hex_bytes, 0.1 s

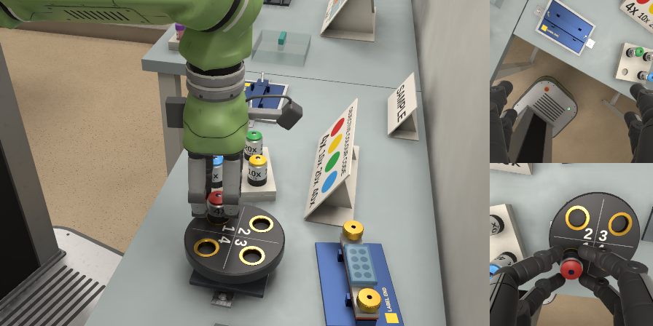R -26 402 470, 0 100 0, -6 0 -100, 16, tips 18 -16 146, 18 16 147, -18 16 147, -18 -15 146. L -109 259 826, 19 98 -11, 25 -15 -96, 126, tips 18 74 147, 18 -74 147, -18 -74 147, -18 74 147. Camera 481, 1 60 80, 100 -2 0

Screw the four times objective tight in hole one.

7FD7FB8188028005E6E0E800800800800800800800800800800800800800800800800800800000800800800800800800800800800800800800
